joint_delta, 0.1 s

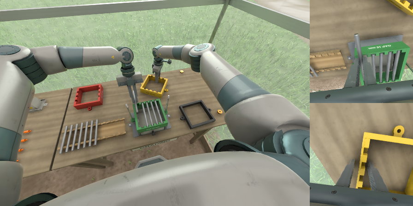R joints 82 16 -110 44 -79 69 -28, 789 -215 16, 1 0 -100, -83 56 -1, 38. L joints 91 15 -102 92 -70 83 -106, 517 6 145, -34 0 -94, 0 -100 0, 11. Torso joints 764. Base. Camera 128 -20 657, 55 -14 -82, -25 -97 0

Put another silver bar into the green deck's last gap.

R499499500497500499498500 L501504494622485454610489 T501 B500500500
